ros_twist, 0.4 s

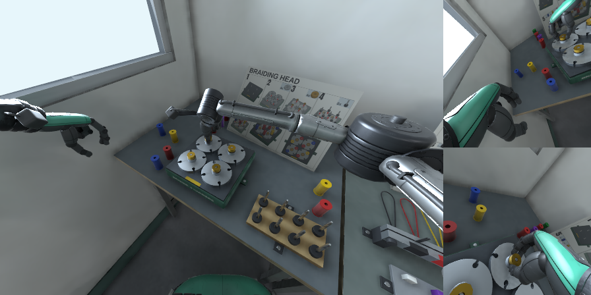R 586 62 90, 0 0 -100, 99 11 0, 19, tips 15 30 124, 24 63 125, 6 65 125, -10 41 57, -21 41 52. L 467 388 157, 0 0 -100, -96 26 0, 38, tips 15 -20 124, 24 -73 125, 6 -73 126, -10 -40 66, -21 -39 60. Base. Head 1 36. Camera 155 2 469, 71 1 -71, 2 -100 0

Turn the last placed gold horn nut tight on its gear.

right_twist: {linear: {x: 0.000, y: 0.000, z: 0.000}, angular: {x: 0.00, y: -0.01, z: -1.08}}
right_gripper: {position: 0.004}
right_thumb: {thumb_x: 0.000, thumb_y: -0.004, thumb_z: 0.001}
right_index: {index_x: 0.000, index_y: 0.000, index_z: 0.000}
right_middle: {middle_x: 0.000, middle_y: 0.000, middle_z: 0.000}
right_ring: {ring_x: 0.001, ring_y: 0.002, ring_z: -0.002}
right_little: {little_x: 0.000, little_y: 0.000, little_z: 0.000}
left_twist: {linear: {x: 0.000, y: 0.000, z: 0.000}, angular: {x: 0.00, y: 0.00, z: 0.00}}
left_gripper: {position: 0.038}
left_thumb: {thumb_x: 0.000, thumb_y: 0.000, thumb_z: 0.000}
left_index: {index_x: 0.000, index_y: 0.000, index_z: 0.000}
left_middle: {middle_x: 0.000, middle_y: 0.000, middle_z: 0.000}
left_ring: {ring_x: 0.000, ring_y: 0.000, ring_z: 0.000}
left_little: {little_x: 0.000, little_y: 0.000, little_z: 0.000}
cmd_vel: {linear: {x: 0.000, y: 0.000}, angular: {z: 0.000}}
head: {pan: 0.00, tilt: 0.00}
